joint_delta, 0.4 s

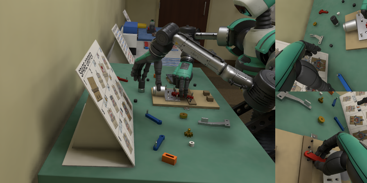R joints 96 32 -88 121 71 -57 25, 391 80 37, -1 1 -100, 38 93 0, 9, tips 15 34 125, 23 58 126, 7 58 125, -10 42 56, -22 42 50. L joints 77 58 -44 94 97 -82 -30, 553 243 132, 0 -1 -100, -49 87 -1, 96, tips 15 12 123, 21 -106 124, 4 -106 125, -13 -107 122, -28 -104 102. Torso joints 181. Base. Camera 606 1195 446, -1 -94 -35, -100 -1 5

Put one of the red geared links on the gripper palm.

R498500498501496501501491t501514495i499493498m499494497r500500500l501499500 B500500500
